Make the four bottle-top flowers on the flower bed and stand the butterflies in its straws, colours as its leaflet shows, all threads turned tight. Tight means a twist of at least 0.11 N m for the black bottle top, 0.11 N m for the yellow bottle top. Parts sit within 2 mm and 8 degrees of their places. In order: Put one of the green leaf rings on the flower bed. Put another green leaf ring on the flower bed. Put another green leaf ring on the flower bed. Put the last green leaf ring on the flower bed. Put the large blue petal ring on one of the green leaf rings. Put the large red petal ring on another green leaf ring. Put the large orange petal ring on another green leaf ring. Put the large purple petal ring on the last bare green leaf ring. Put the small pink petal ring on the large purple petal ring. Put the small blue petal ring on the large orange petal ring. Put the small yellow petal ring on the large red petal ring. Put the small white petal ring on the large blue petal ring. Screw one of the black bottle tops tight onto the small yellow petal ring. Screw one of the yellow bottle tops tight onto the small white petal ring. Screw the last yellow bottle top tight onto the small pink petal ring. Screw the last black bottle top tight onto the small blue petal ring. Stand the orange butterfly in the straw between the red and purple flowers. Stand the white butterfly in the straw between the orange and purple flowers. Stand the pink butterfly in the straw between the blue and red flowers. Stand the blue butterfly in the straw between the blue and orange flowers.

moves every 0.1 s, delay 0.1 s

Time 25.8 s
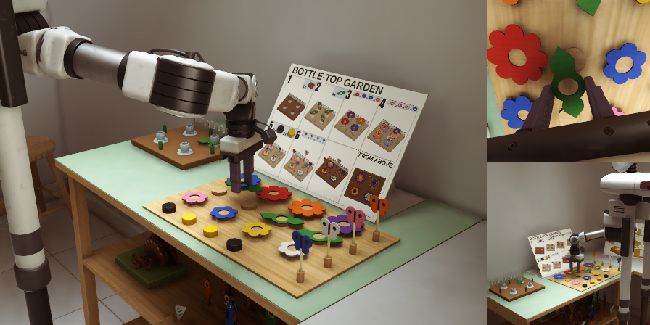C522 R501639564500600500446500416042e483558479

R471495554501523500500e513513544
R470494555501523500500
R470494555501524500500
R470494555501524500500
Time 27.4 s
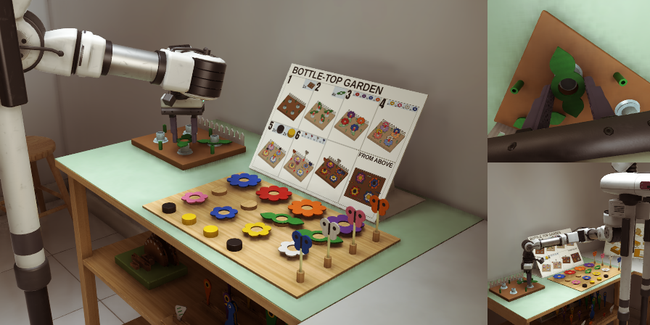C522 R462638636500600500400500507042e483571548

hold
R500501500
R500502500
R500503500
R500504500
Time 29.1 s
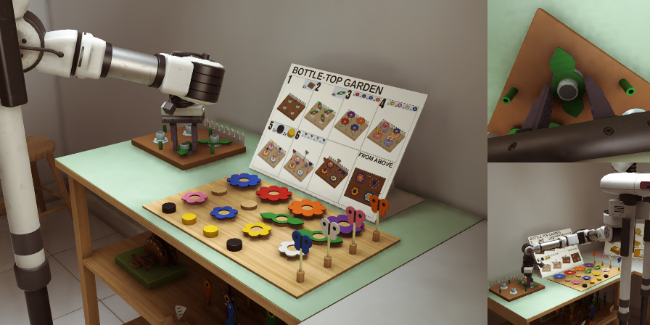C522 R462644636500600500400500507042e482573549

hold
R500500500500499500510
R500500500500499500508
hold
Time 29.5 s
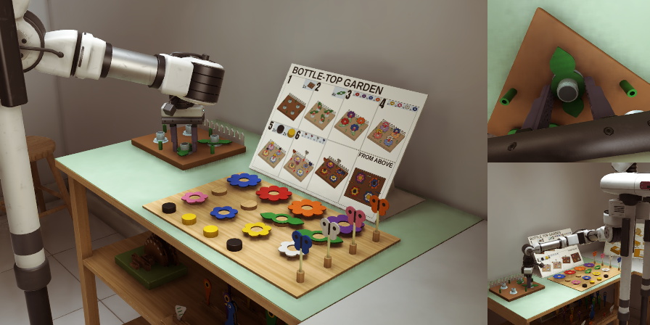C522 R462645636500600500400500507042e482573549

hold
R500499500
R500494500
R501487498
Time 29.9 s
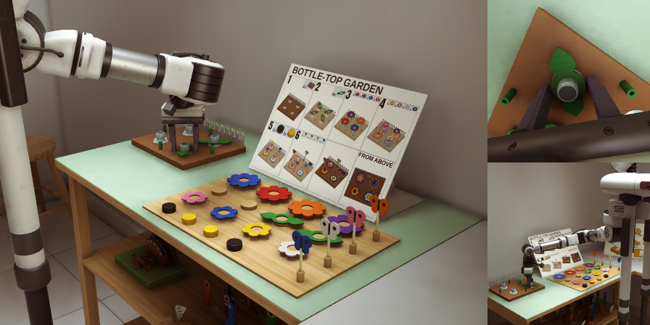C522 R462644636500600500400500507050e482573549

R505479492500498500500
R509475485500495500500
R517482472499490500500e511493470
R526493459499486500500
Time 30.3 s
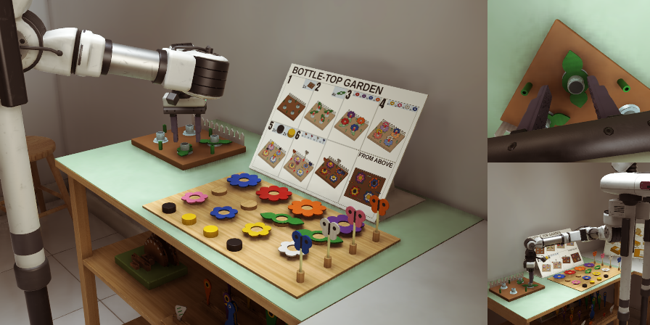C522 R465635631500600500400500501050e485569545

R531498451499483500500
R532499448499482500503
R532500447499482501500
R533500447499482501500
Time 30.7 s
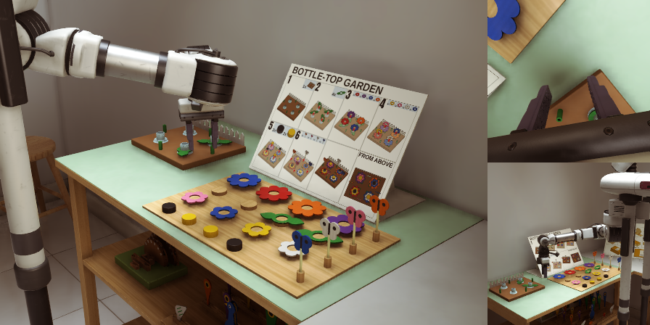C522 R478634610500600500403501476050e490566524

R533500447499482500500e498492448
R533500447499482500500e494494448
R533499447499481500500
R533499447499481500500
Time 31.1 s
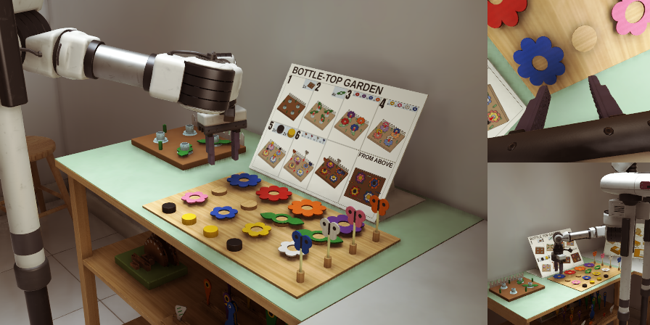C522 R493634587500600500413500450053e489563500

R532500447499482500500
R533499447499482500500
R533499447499482501500e484493462
R532499447499482501500e483494465
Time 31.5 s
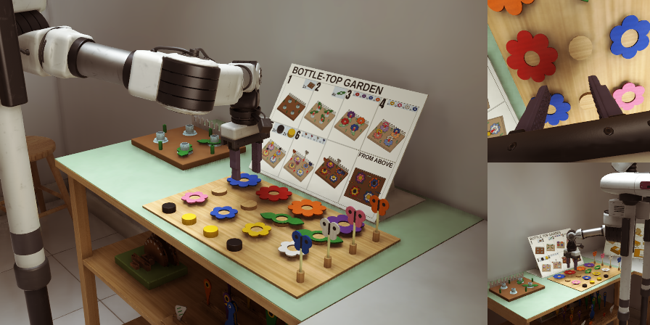C522 R507634564500600500430500428053e484558481

R532499448499482500500e484492470
R531500451499482500500e486493476
R524507460500486500500
R517514472500490500500
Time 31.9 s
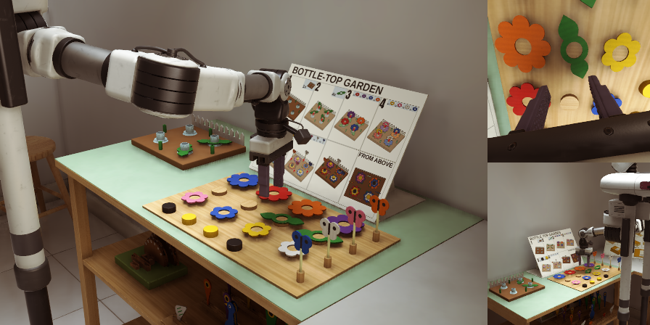C522 R520634542500600500451500413053e477555467

R510516485
R504514494499498500500
R501508499
hold
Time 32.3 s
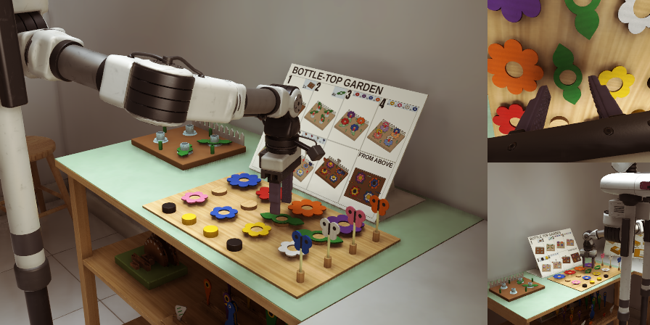C522 R524640537499600500458499409053e475557465

hold
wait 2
R499504500
R499508500
R500512500
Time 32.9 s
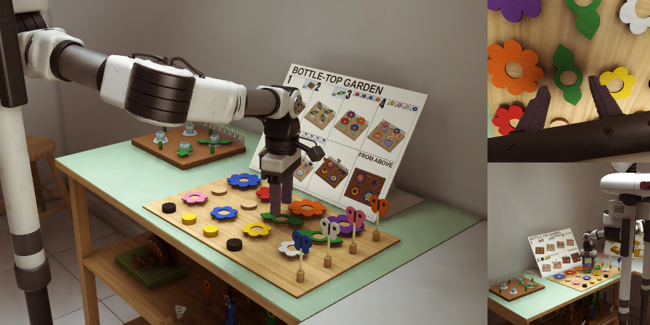C522 R524641537500600500458499409053e475558465

R500514500
R499513500500501499500
R500509500
R500505500501500500500
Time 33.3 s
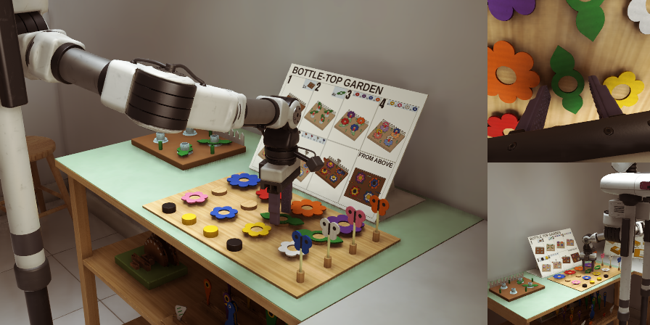C522 R524646537500600500457500410053e475560466

R500502500500500500480
R500501500500500500500
hold
hold
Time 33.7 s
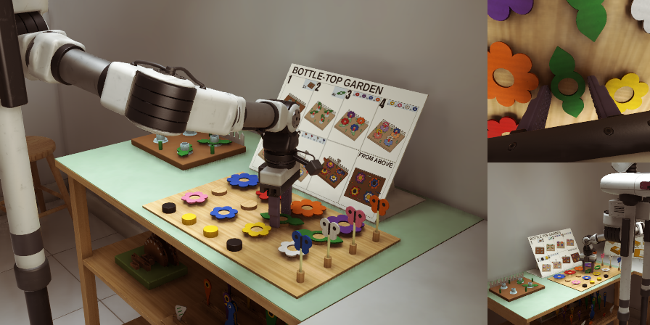C522 R524648537500600500457500410044e475561466

R500499500
R500494500
R499487501
R494482508500499500500
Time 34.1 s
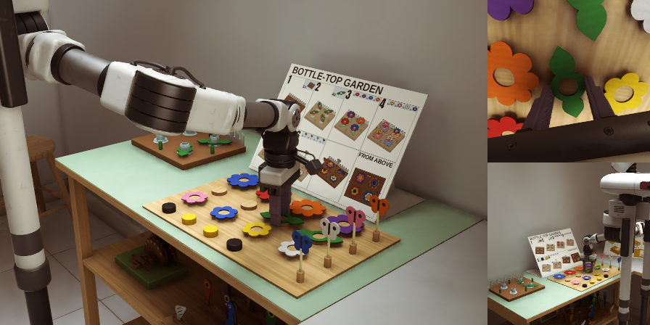C522 R524647537500600500457500410042e475561466

R487481518500498500500
R479487532500497500500e508499512
R472494543500497500500
R467497550500496500500
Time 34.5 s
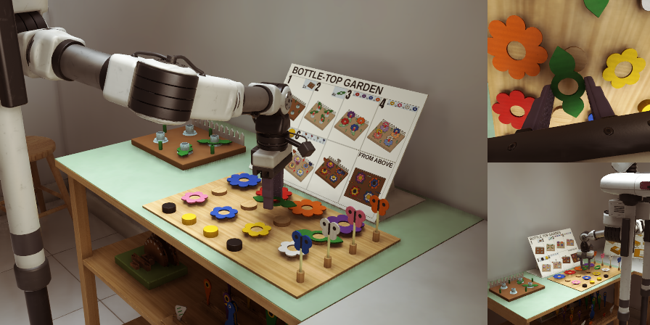C522 R518640545500600500459500409042e477558468

R465497552500495500500
R465496552500495501500
R465496553501496501500e516506539
R465496553501496500500e514508541
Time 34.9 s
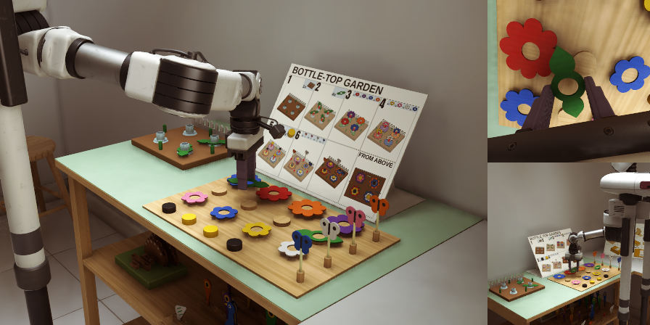C522 R503638566500600500466500406042e484559481

R464496552500495500500e513506544
R464496552501495500500e511505548
R465497553501496500500e508506550
R465496553500496500500
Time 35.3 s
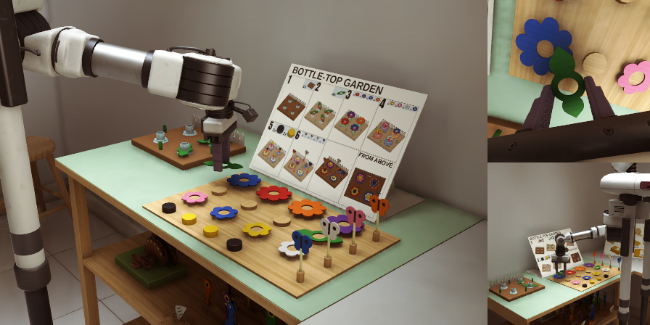C522 R488636589500600500472500404042e489561500

R465496552500495500500
R465496552501495500500
R464496552501496500500
R464496552501496500500
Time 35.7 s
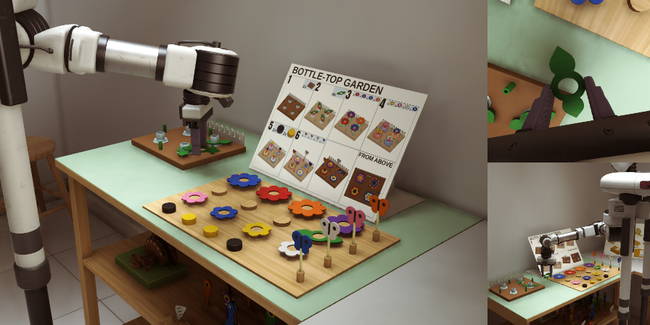C522 R473635612500600500479500402042e491562524

R464496553501495500500e486504557
R465496553501495500500
R465495552501496500500
R466495551501496500500
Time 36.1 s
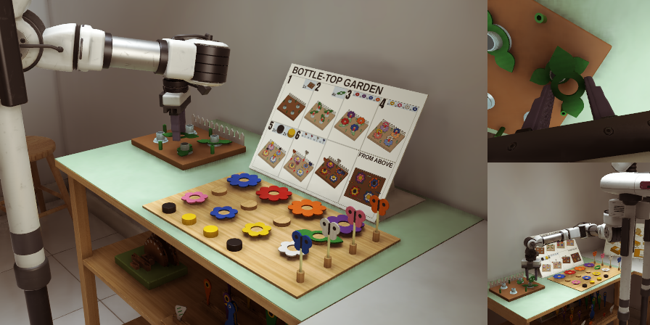C522 R457633634500600500485500401042e485563549

R467496548501496500500
R474503539501496500500
R482511528
R490515515500499500500
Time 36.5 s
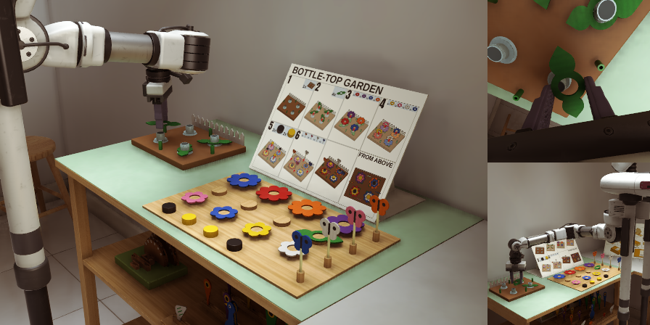C522 R443633654500600500491500400042e474562570

R497514506
R500509501
R500503500
hold
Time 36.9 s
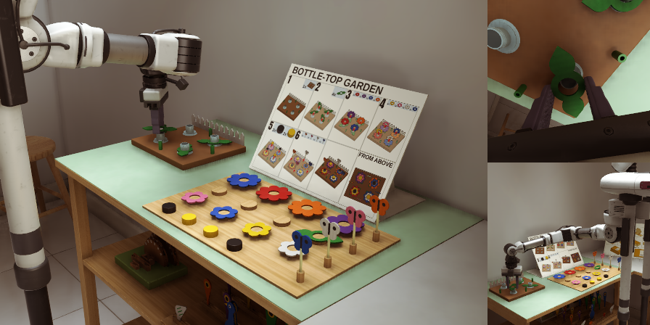C522 R440638658500600500492500400042e470565574

hold
R501501500
R501503499500499500500
R501505499
R501505499
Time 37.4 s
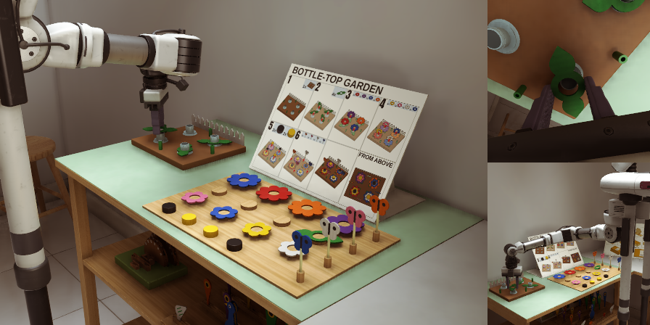C522 R441639658500600500493500400042e470565574

R501504500
R500503500
R500503500
R500504500
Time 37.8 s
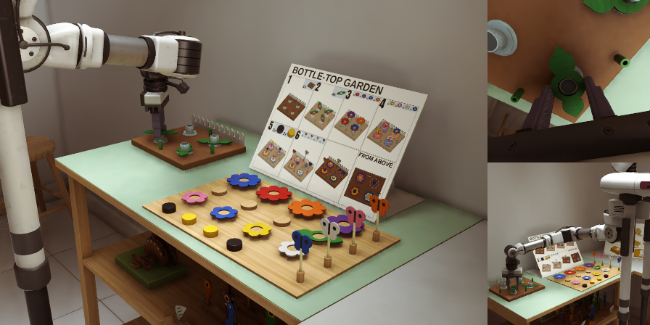C522 R441641658500600500493500400042e470566574

R500505500
R500505500
R500504500
R500504500
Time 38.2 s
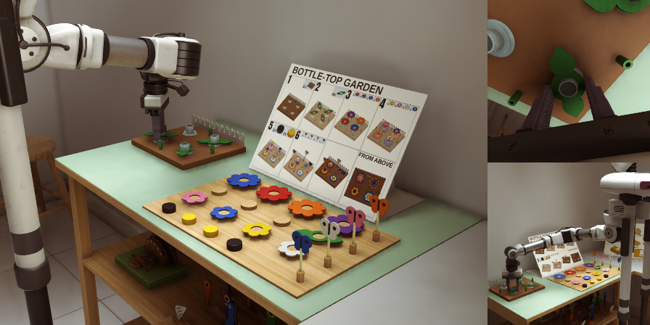C522 R441643658500600500493500400042e469567574

R500505500
R500505500
R500504500
hold
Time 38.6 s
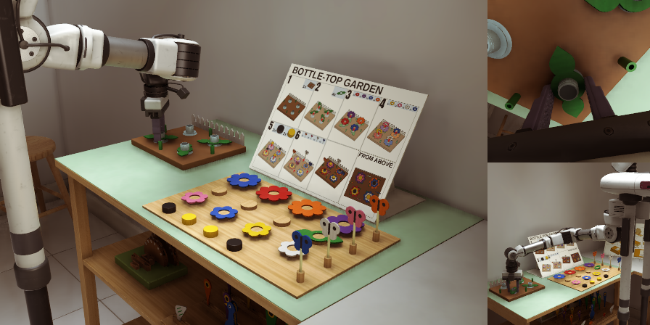C522 R441644658500600500493500400042e469568574

R500501500
hold
hold
R500500500500500499510
R500500500500500499508
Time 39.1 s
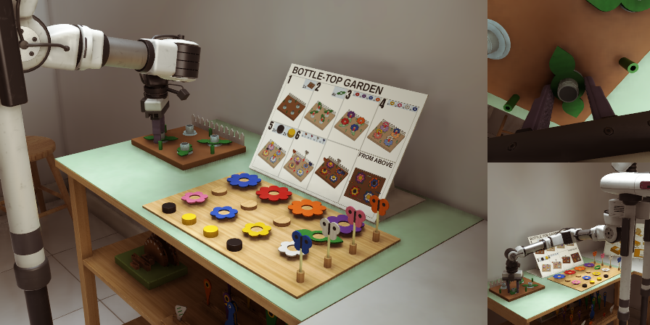C522 R441645658500600500493500400042e469568574

hold
hold
hold
hold
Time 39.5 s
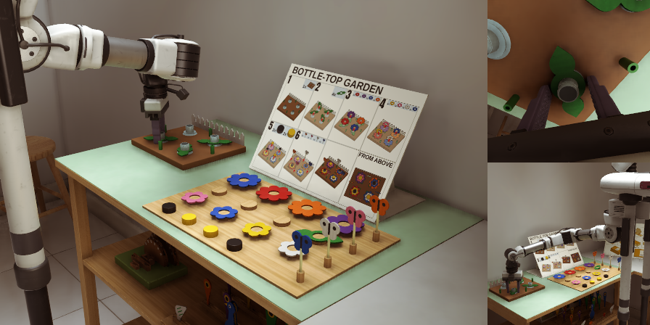C522 R441645658501600500493500400050e469568574

R500498500
R500492500
R501485498e505497494
R507478490e512493487
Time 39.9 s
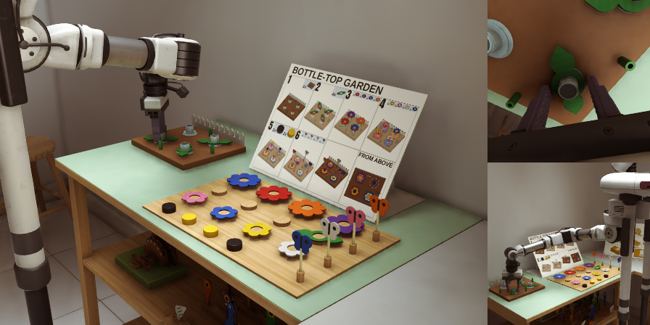C522 R441643658501600500493500400050e469567574

R515476480500501500500
R525484466500503500500
R533495453500504501500
R538500447500504501500
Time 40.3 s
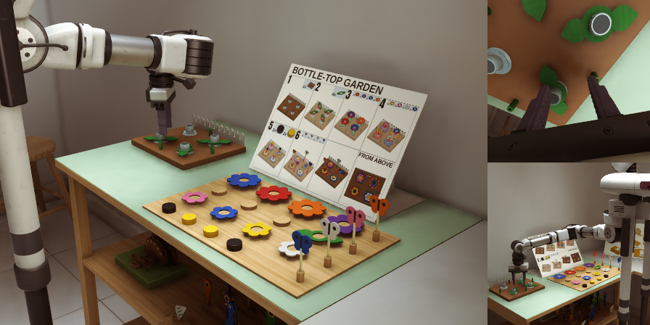C522 R449635647501600501490501400050e477564565

R539500446499504500500
R539500445499504500500e519500443
R540500445499504500500e515500440
R540501444499504500500e511497439
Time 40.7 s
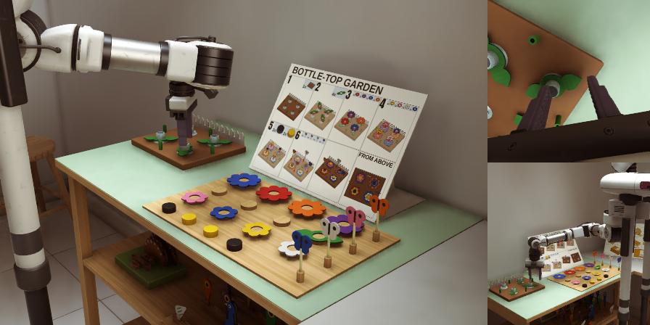C522 R466634624500600501484501401050e488563540

R539500444499504500500e507494441
R539500445499504500500e502496443
R539500445499504500500
R539500445499505500500
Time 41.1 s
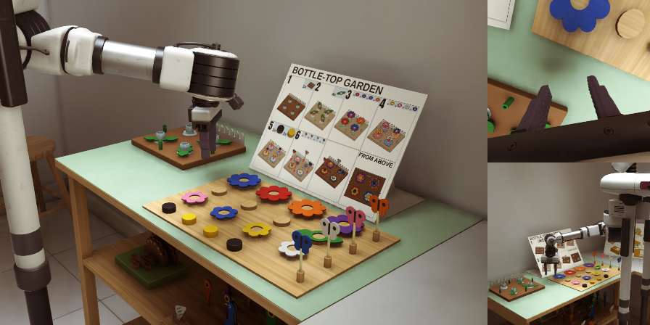C522 R483634600501600501478501402050e491562514

R539499445499505500500
R539499446500504501500
R539500445500504500500e486495454
R539500445499504500500e484498457
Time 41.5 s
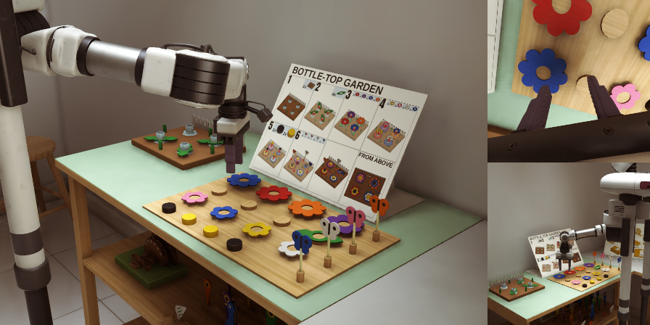C522 R500634576500600501472501404050e487558491

R539499445499504500500
R539499446500504500500
R539499446500504500500
R539499445499504500500
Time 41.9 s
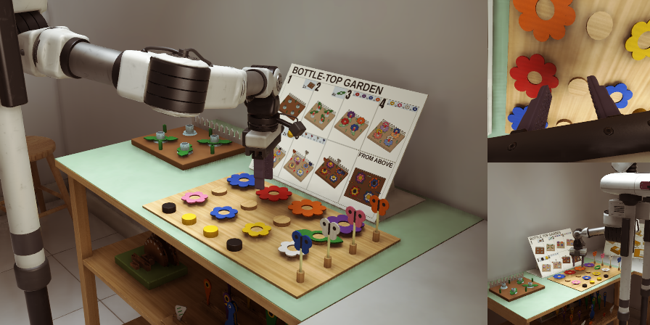C522 R517634553500600501466501406050e480556474

R539499445499504500500e487498480
R538499446500505500500e489501484
R536501449500504500500e491502488
R531506458499503499500
